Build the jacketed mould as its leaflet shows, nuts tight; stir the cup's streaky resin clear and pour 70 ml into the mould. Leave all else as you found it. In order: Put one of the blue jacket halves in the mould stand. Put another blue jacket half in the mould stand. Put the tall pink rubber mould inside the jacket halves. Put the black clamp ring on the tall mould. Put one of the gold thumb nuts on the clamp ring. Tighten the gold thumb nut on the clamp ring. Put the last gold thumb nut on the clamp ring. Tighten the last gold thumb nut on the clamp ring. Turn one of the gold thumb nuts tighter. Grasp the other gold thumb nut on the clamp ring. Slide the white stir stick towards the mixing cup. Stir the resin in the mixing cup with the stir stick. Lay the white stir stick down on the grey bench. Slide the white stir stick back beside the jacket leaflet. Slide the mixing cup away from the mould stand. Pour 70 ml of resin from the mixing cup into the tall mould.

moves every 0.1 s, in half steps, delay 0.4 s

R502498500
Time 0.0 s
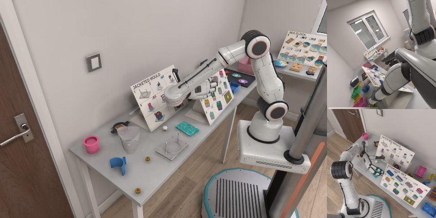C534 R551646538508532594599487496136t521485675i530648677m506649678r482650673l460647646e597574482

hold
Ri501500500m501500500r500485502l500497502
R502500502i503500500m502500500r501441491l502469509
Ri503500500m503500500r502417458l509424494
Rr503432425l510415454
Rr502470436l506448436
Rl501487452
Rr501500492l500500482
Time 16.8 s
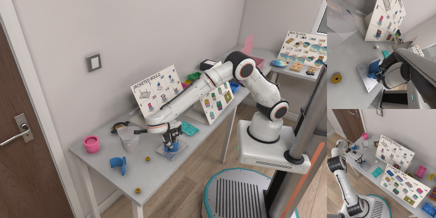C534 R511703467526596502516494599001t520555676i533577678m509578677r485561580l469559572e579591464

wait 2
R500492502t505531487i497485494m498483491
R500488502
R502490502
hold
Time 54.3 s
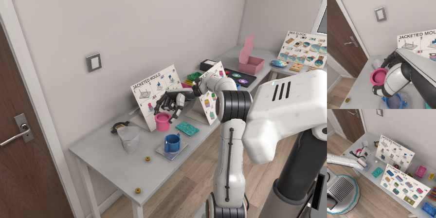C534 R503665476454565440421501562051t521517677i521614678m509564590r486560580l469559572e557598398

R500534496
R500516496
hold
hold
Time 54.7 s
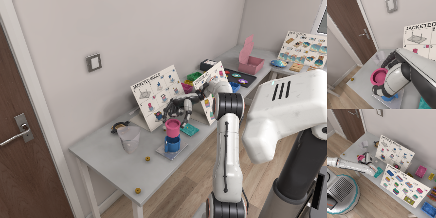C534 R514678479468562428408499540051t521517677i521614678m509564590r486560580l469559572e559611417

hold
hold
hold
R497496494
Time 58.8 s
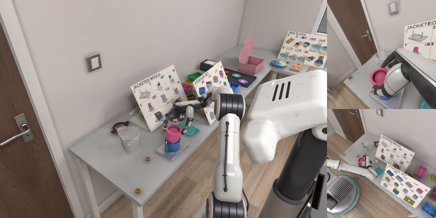C534 R516685478463562431409488539051t521517677i521614678m509564590r486560580l469559572e561613418

R492506499497500490500
R494506501497500492500
R494502501499500494500
R496500500
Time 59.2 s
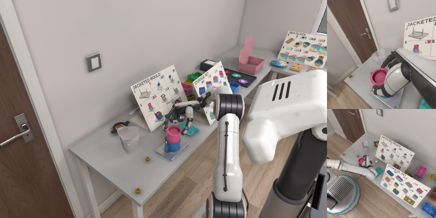C534 R516686478466562429408493538051t521517677i521614678m509564590r486560580l469559572e561613419

R498498498500500498500
hold
hold
R500498498
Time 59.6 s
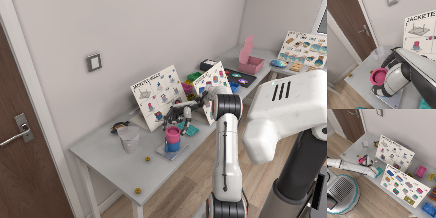C534 R515688479469562427408499538051t521517677i521614678m509564590r486560580l469559572e559614420

R500502498
R500510496
R498522496t499506500i501493500m500500499r499501500
R498532496
R500534496
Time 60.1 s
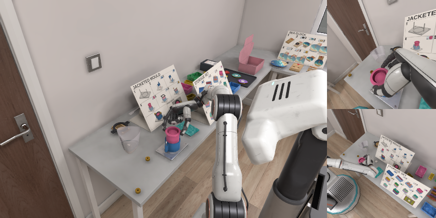C534 R514688479470562427408500538051t521517677i521614678m509564590r486560580l469559572e559614420

R500532498
R500526498500502500500t502507500i501493499
R500518498
R500508498
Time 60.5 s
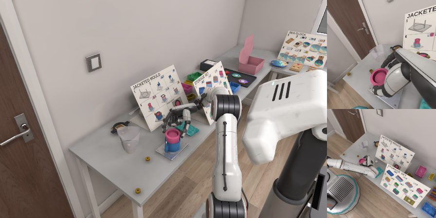C534 R514693479470562427408500538051t520517677i521614678m509564589r485561580l469559572e559615421

R500504498
hold
hold
hold
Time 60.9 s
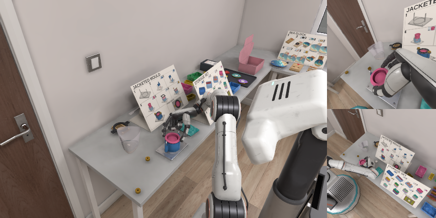C534 R514699479470561427408500539052t520516677i521614678m509564589r485561580l469559572e559617423

Rt500504500i500496500
Rt499500500i500499500
R502498500t500499500i500501500
Rt500498500i500502500
R502496500t500498500i500502500
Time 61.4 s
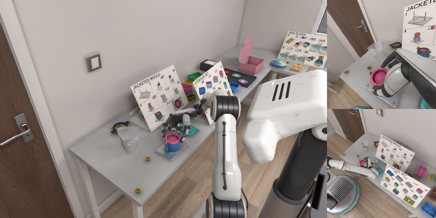C534 R514700479470562427408500539053t521515677i521615678m509564589r485561580l469559572e559617423

Rt500497500i500502500
R500496498t500492500i500508500m500499506r500499502l501498505
R500494500i500509500m500499508r500497509
R505482512t501495500m500499508r500499507l501497508
R508466525504500498500m500500509r500499504l500499505
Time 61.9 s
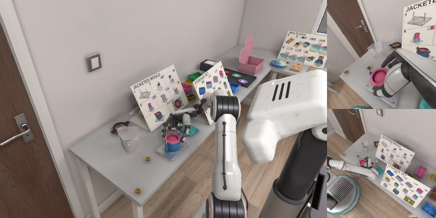C534 R514700479470562427408500539057t521513677i521618678m509564589r485561580l469559572e559618423

R491446529523504490500m500499508r500500503l500500504
R465430527542508482500r500500503l501500502
R442430515552510477500m500500503r500500503l501500502
R431442508555510475500r500500503l501500502
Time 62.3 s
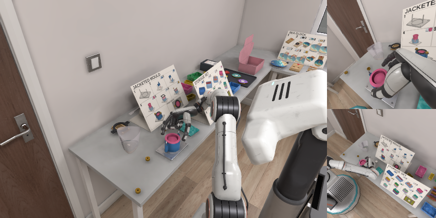C534 R515697481470562428408500539068t521506677i521627678m509562597r485559587l469556579e560618424

R409450508553512475500l501500502
R390452512546514476500r500499502
R378454515538512481500r500499502l501499501
R374458519529510487500
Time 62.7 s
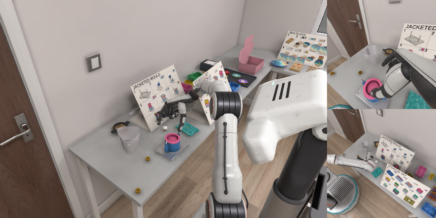C534 R507686488477584451410501544068t522505677i521627678m509562605r486558591l469556582e555607413

R374464521523510490500
R376466521521510490500
R376468521521510490500
R373474522521510490500
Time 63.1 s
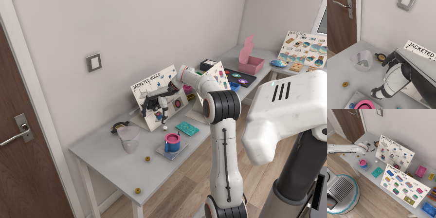C534 R485677493489597478414502552068t522505677i521627678m509562605r486557593l470556584e547597396

R391502528519508492500
R417536533514506495500
R441562535
R463574533
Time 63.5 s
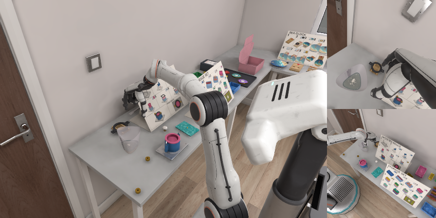C534 R458670499497600492419502558068t522505677i521627678m509562605r486557594l470555585e537598396

R475582532504500502500
R479582530
R479582530
R479580530
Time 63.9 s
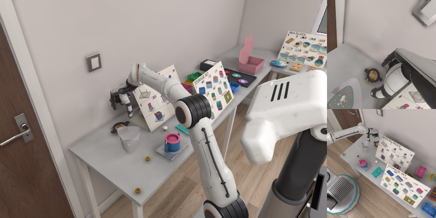C534 R442679507501600498421502561068t522505677i521627678m509562605r486557594l470555585e526606403

R484566523
R489544515
R495520506
R498506502
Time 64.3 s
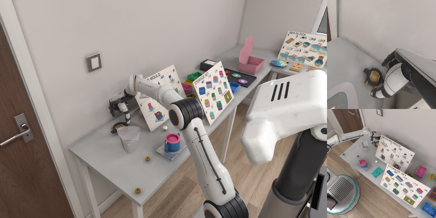C534 R437696514501600499421502561068t522505677i521627678m509562605r486557594l470555585e521614411

hold
hold
hold
hold
